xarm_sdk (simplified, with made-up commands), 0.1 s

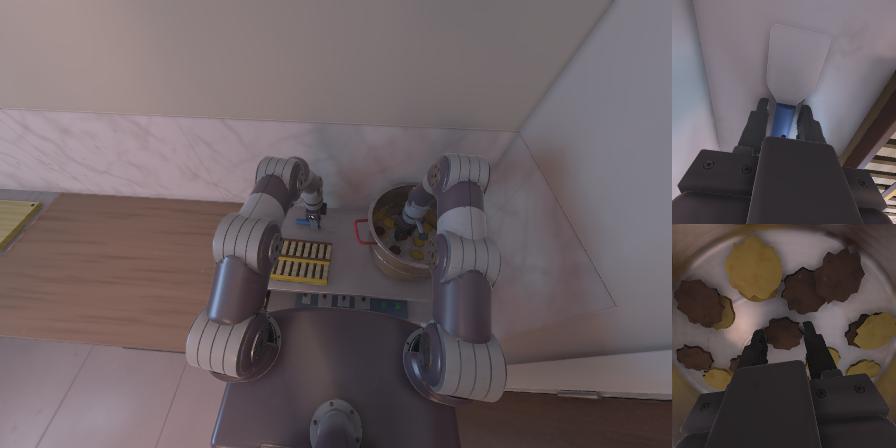R 511 -214 816, 1 0 -100, 50 -87 0, 45. L 542 132 814, 1 0 -100, -100 3 -1, 36. Base. Camera 14 6 1616, 55 5 -84, 9 -100 0
right.set_servo_cartesian([511.1, -214.2, 816.1, 180.0, -0.4, 30.0])
right.set_gripper_position(409)
left.set_servo_cartesian([541.7, 132.0, 813.8, -179.7, 0.1, -91.9])
left.set_gripper_position(330)
base.move(0.0, 0.0, 0.0)

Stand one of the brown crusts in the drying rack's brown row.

right.set_servo_cartesian([511.1, -214.5, 816.1, 180.0, -0.4, 30.1])
right.set_gripper_position(375)
left.set_servo_cartesian([541.8, 132.1, 813.6, -179.6, 0.0, -91.8])
base.move(-0.1, -0.1, 0.0)
